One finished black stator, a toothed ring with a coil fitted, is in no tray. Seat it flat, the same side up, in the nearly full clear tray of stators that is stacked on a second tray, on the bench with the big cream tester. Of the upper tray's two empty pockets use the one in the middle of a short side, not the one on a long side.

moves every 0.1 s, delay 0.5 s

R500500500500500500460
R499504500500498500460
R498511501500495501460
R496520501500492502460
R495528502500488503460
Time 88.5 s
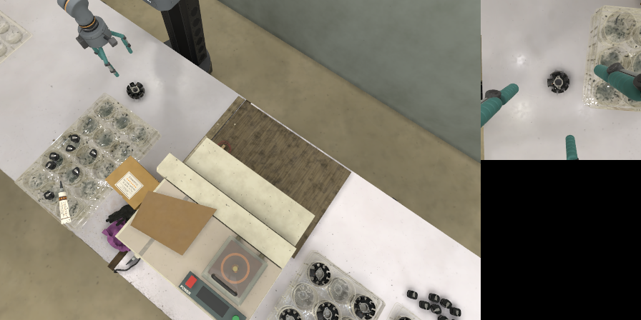C573 R370772441512599492516490402128e375685503

R493533503500485504460
R493535503500484504460
R493536503501484504466
R493537503501484504500
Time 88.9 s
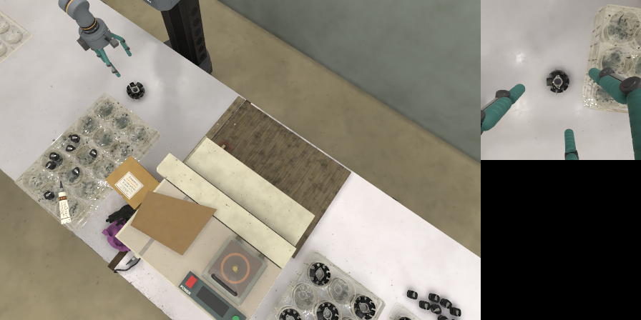C573 R369776441511599492521490403108e375685502

R493537502500483504500
R493536503500483503500
R493535503501484503500
R493533502501485503500
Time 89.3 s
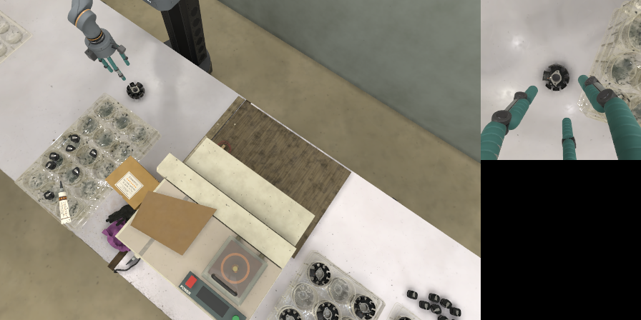C573 R366791443507600495543492410071e374688498

R494527502501488502500
R496519502501492502500
R498510501500495501500
hold
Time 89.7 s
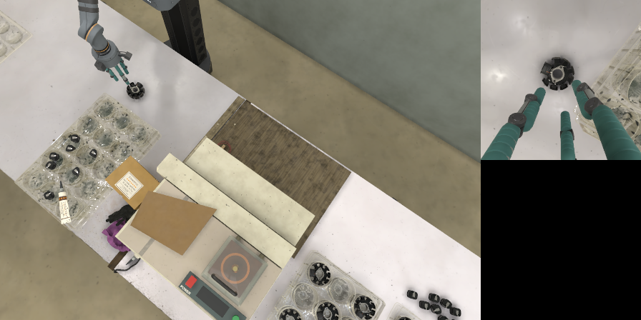C573 R363807444503600498565497424051e372694490

R500500500
hold
R500500500
R500504503
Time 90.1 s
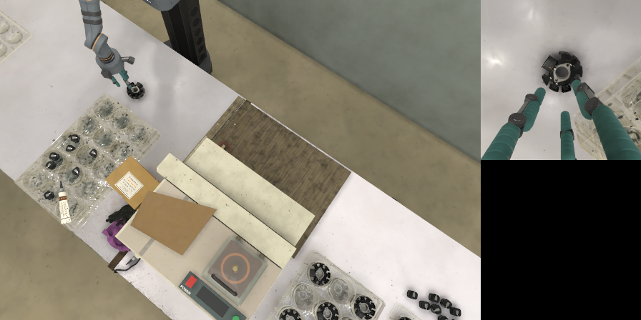C573 R361818445500600501577500436051e370700484

R500511508
R501519511
R501524512
R501522509
R500516505
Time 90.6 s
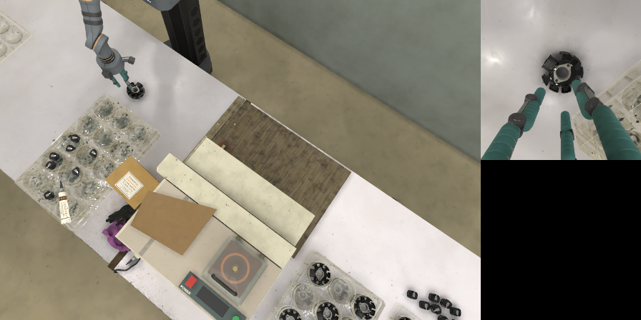C573 R361818445500600500577500437051e370700483

R500512501
R500510500
R500507500
hold
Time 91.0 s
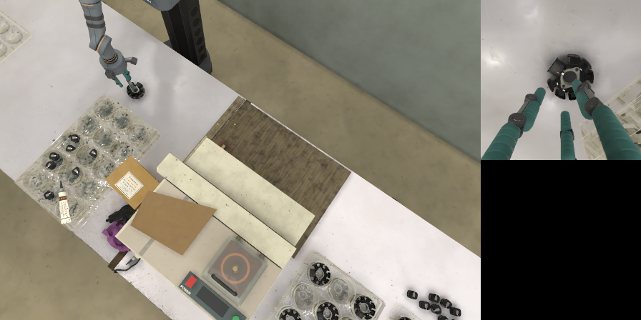C573 R361826449500600500577500437051e369702481

hold
R500500500500500501460
R500500500500500501460
R500500500500500500460
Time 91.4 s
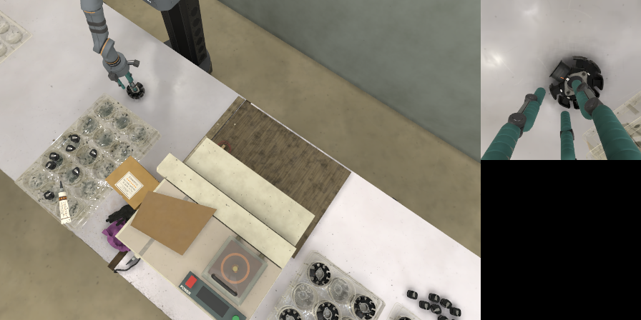C573 R362832450500600500577500437051e369706478

R500500500500500500460
R500500500500500500462
hold
hold
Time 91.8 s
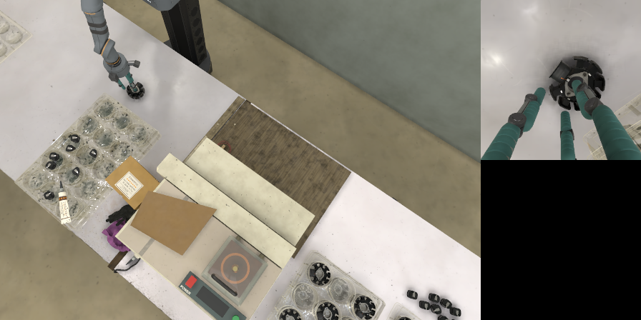C573 R362833450500600500577500437050e369707478

hold
hold
hold
R500490500
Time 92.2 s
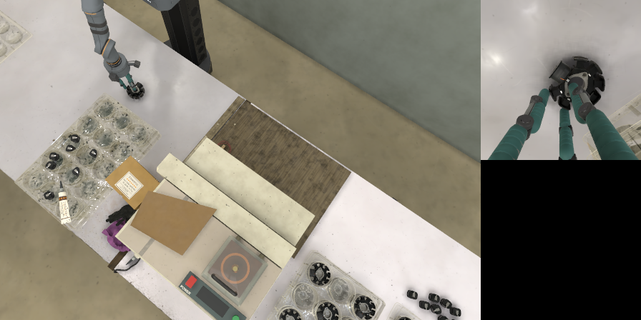C573 R362833450500600500577500437037e369707478

R500478500
R503463500497497500500
R506452501495494501500
R509448501493492501500
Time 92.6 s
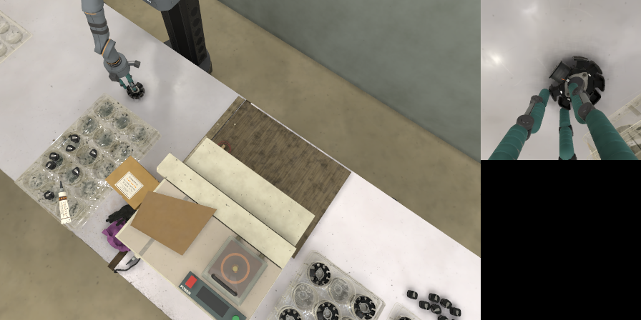C573 R362833450500600500577500437037e369707478

R511447501491490502500
R513448501490488502500
R514448501490487502500
R514450501489487503500
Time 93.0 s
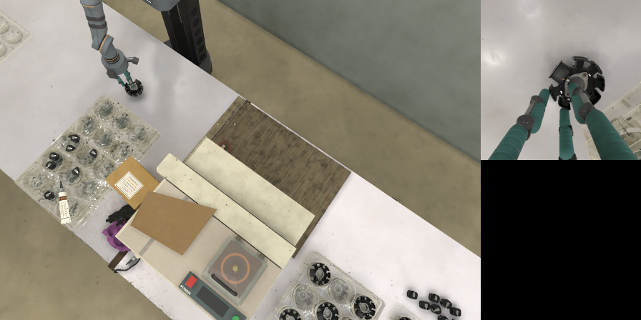C573 R362824450499600499579500438037e370700483

R514454500488487504500
R515460500488487504500
R516465500488486504500
R516471500488486504500
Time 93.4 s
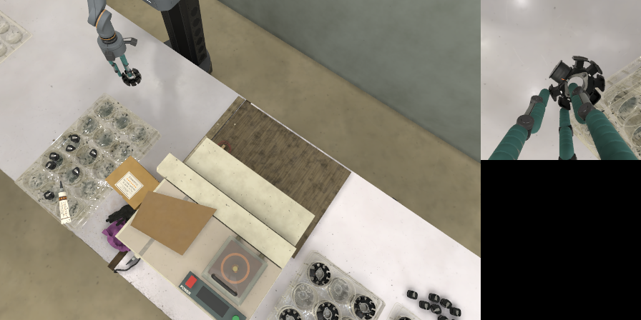C573 R367801451497599485587495451037e376685503

R515476500488487505500
R514483501489488505500
R514488501490489505500
R510492501492491503500
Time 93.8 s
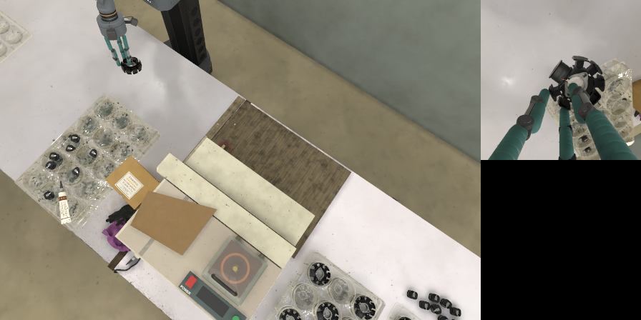C573 R373781451496594467595494470037e381678525

R507496500494494502500
R503498500
hold
hold
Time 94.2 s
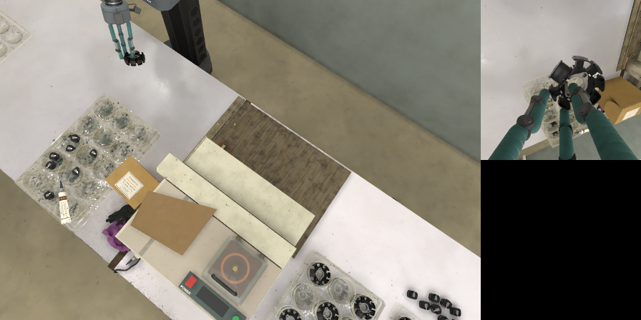C573 R379770451497587450600499491037e383678540

hold
hold
B500502500
B500505500
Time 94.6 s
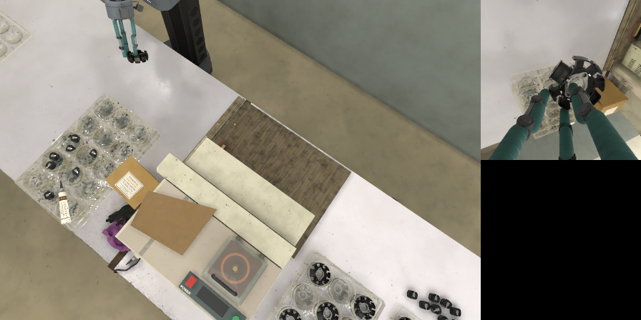C573 R383768451498582442600503500037e384679545

B500509500
B500514500
B500518500
B500521500
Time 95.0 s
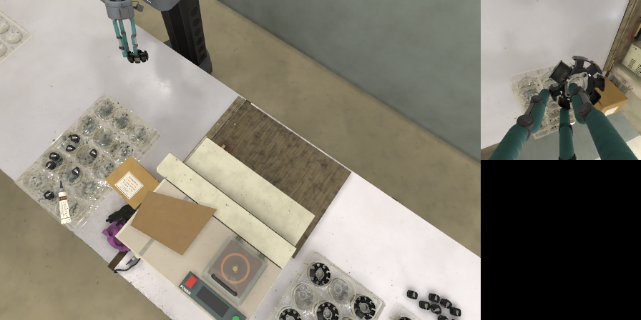C573 R383768451498582442600503500037e384679545

R501499500 B500524500
B500528500
B500531500
B500535500
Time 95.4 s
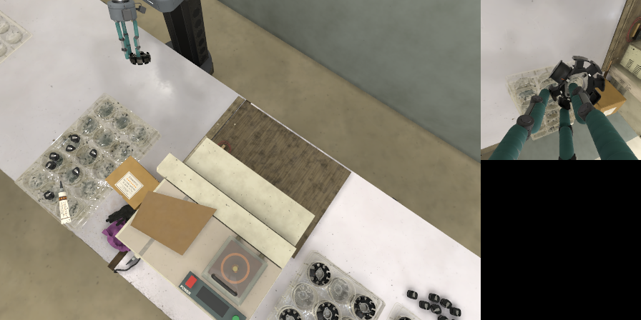C573 R386768448498582442600502500037e387679543

B500538500
B500542500
B499545500
B499548500
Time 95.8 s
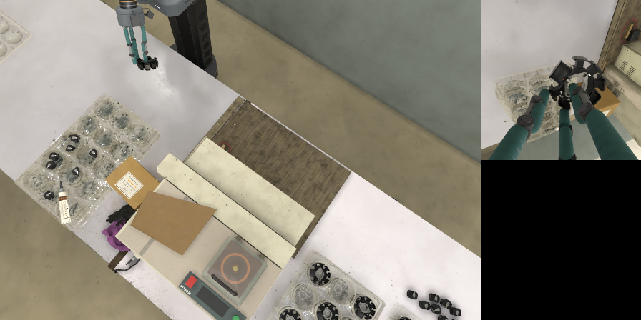C573 R395768441498582442600502500037e395679536

B500551501
B500553501
B500556500
B500558500
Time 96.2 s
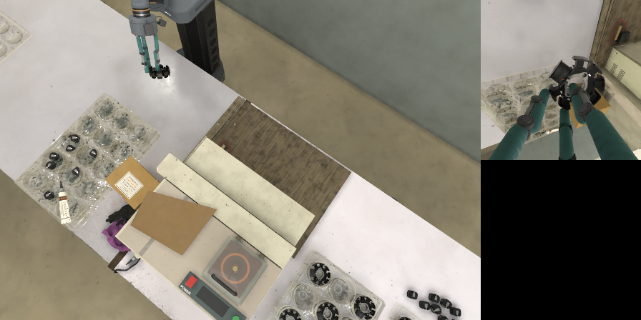C573 R409768431498582442600502500037e408679526

B500561500
B500563500
B500565500
B500567500
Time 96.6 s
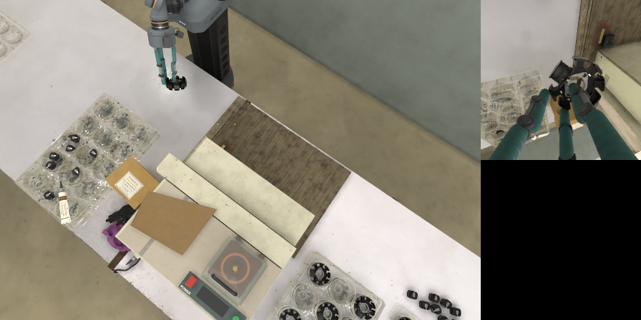C573 R428768416498582442600502500037e426679513

B500569500
B500570500
B500571500
B500572500
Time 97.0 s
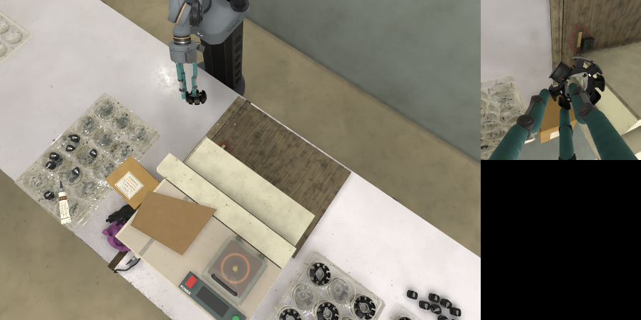C573 R449768400498582442600502500037e447679496

B500573501
B500574501
B500575500
B500575500
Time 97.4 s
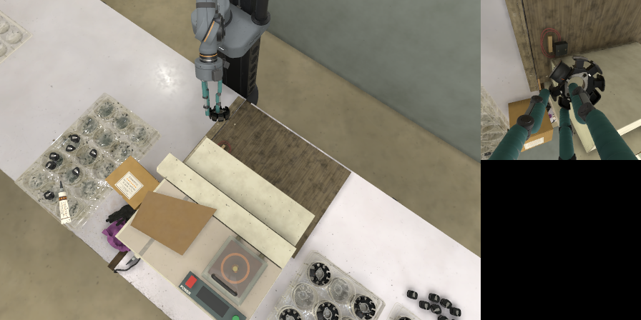C573 R474768381498582442600503500037e471679478

B500575500
B500575500
B500575500
B500574500
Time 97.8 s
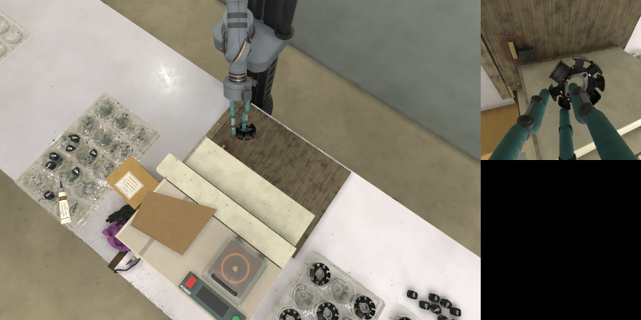C573 R500768361498582442600503501037e497679458

B500574500
B500573500
R500499501499500499500 B500572500
B500570501
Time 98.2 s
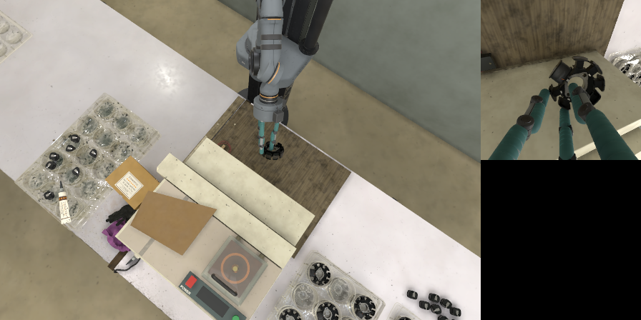C573 R526768341498582442600503501037e523679438

B500569501
B500567500
B500565500
B500563500
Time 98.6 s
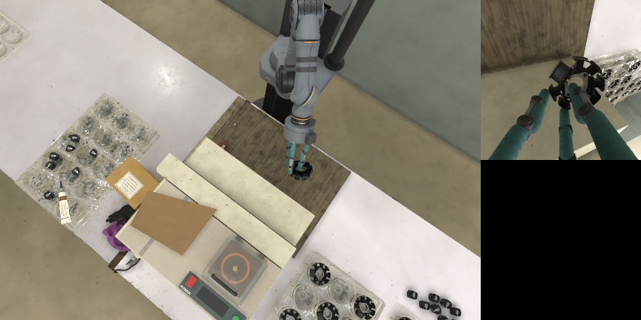C573 R552768321498582442600502501037e549679418

B500561500
B500560500
B500557500
B500554500
